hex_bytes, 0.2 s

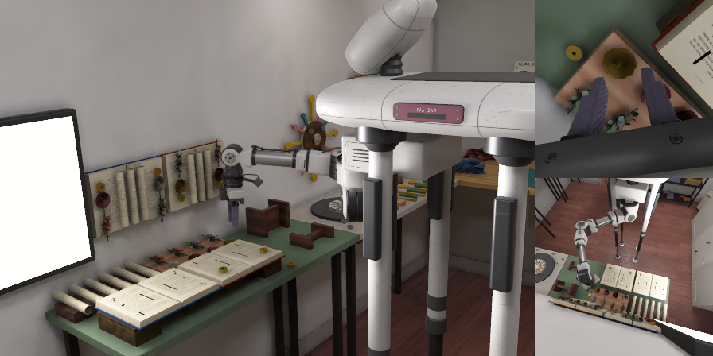R -143 598 1793, -5 100 4, 28 5 -96, 35. Base. Camera 723, -1 25 97, 100 5 0

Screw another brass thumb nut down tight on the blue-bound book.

8DA66998C81D7FE3E2AF9800800800
